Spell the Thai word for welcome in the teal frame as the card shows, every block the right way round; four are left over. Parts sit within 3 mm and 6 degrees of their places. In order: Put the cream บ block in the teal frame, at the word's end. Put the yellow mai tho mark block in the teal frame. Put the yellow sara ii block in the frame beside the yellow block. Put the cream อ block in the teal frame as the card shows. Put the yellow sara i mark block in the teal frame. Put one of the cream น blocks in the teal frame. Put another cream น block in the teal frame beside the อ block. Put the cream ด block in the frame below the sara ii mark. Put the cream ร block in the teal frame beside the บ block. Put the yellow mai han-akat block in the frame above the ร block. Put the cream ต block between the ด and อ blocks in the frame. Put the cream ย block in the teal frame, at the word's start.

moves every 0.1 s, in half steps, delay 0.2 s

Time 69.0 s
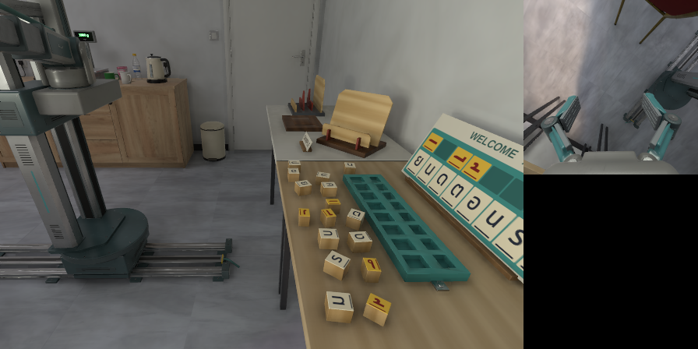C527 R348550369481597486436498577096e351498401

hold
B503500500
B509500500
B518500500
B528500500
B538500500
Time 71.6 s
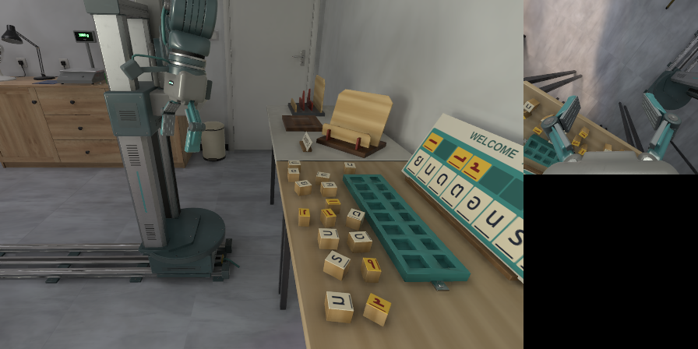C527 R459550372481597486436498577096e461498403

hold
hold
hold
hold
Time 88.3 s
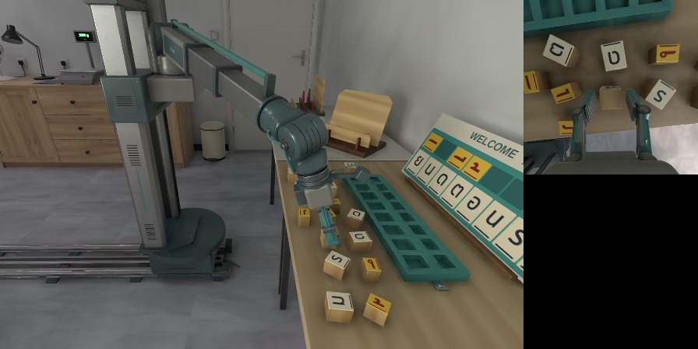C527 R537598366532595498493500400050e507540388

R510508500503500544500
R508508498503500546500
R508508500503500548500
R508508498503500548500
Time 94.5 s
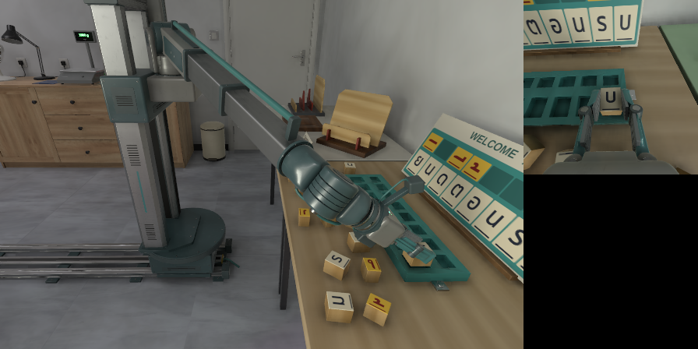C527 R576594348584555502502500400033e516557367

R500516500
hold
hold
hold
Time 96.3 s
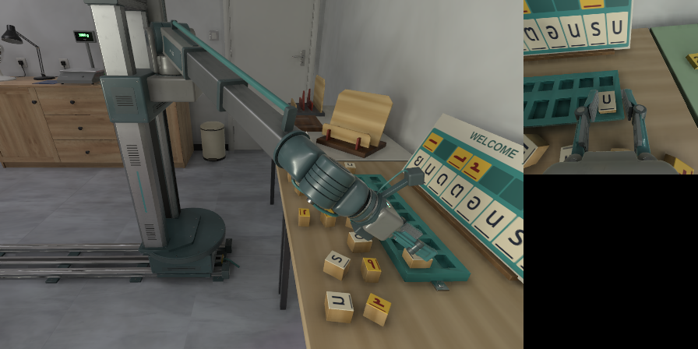C527 R572588345583555496495500400041e514552368

R435498443500542504500
R435500441500542504500
R435502441500544504500
R435504443502544504500
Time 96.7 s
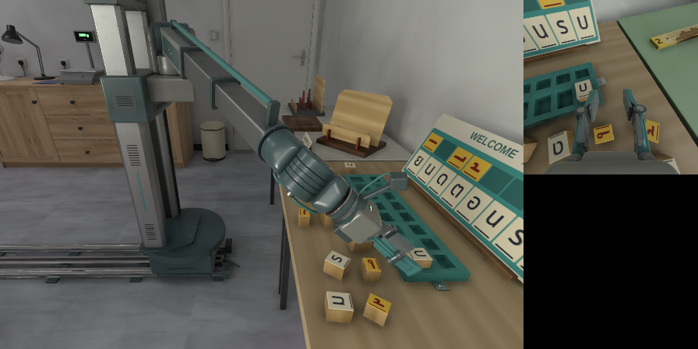C527 R561588335578558475470500405041e506550370

R441506449502538504500
R453510457502532502500
R469512471500522502500
R484512486
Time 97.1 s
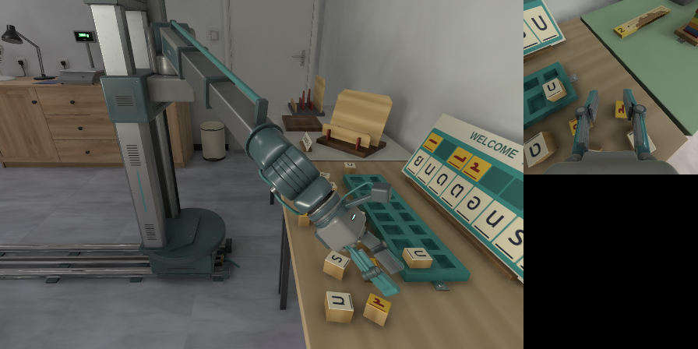C527 R550588325568560457447500415041e500549371

R494508496
R498506498
hold
hold
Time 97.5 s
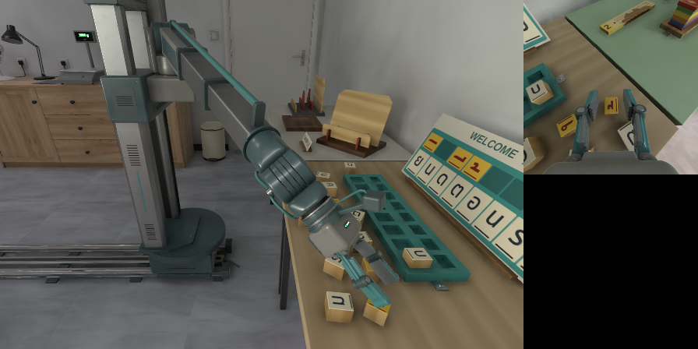C527 R547590322564560453441500419041e499551371

hold
R502516502
R504532502500498500500
R504542500
R502538500
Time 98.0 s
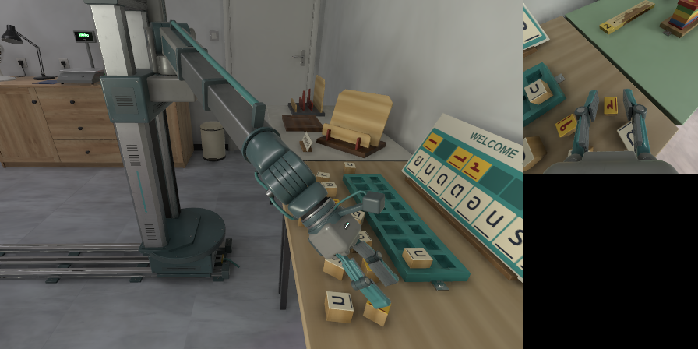C527 R547591322564560453441500419041e499551371

R500526500
R498518500500500500460
R498510500
R500506500
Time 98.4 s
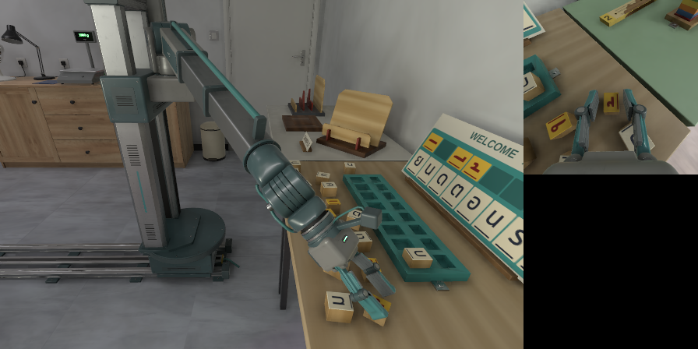C527 R547598322565560453442500419041e499558370

R500502500
hold
hold
hold
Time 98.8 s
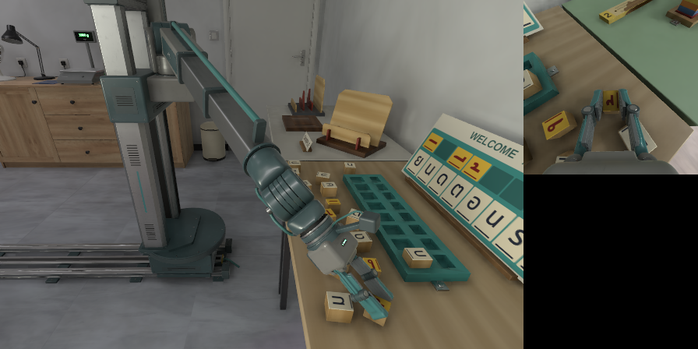C527 R547599322565560453442500419025e499558370

hold
R500468500
R502436502
R506420512498502496500
R516430526492504488500
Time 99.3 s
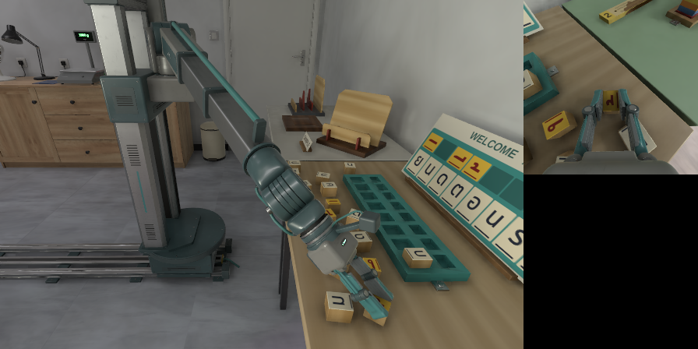C527 R547598322565560453442500419025e499558370

R531454549486510478500
R543472569481516472500
R552486585479524470500
R554490595479530472500
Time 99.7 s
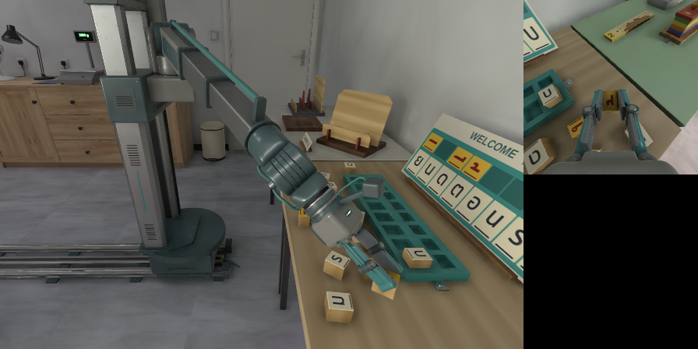C527 R551585327568552448439501421025e501551381

R558492601482534474500
R560496607486538480500
R562498609490540484500
R562498611494542486500
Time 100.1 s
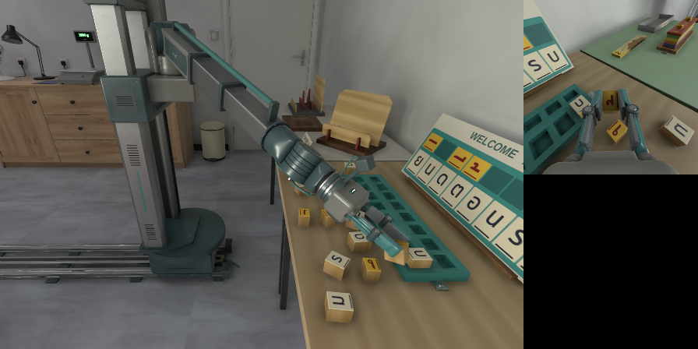C527 R561583345564532430425504434025e513558407

R562498609498544490500
R562500609504546496500
R558504605512544504500
R556506603520542508500
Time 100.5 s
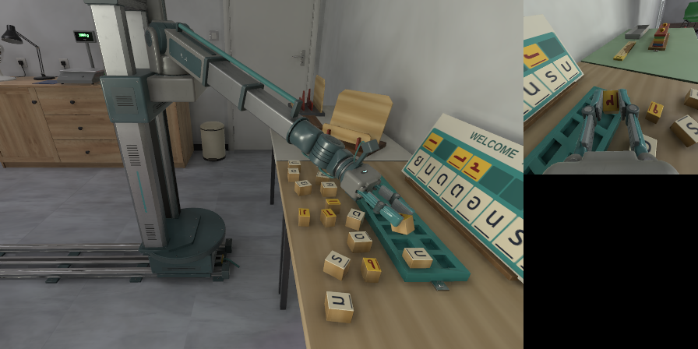C527 R572582365545525415411508455025e532560433

R550506595526538510500
R548508591530534513500
R544508585534530515500
R543510579534526515500
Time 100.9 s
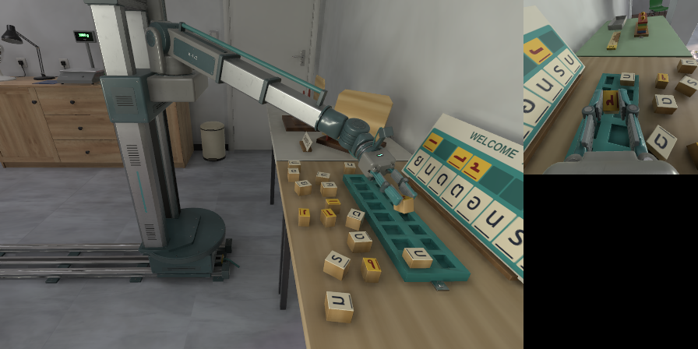C527 R582583383521538410402508480025e553554449

R535516565532520513500
R525524546524514508500
R514532524516508504500
R506536510
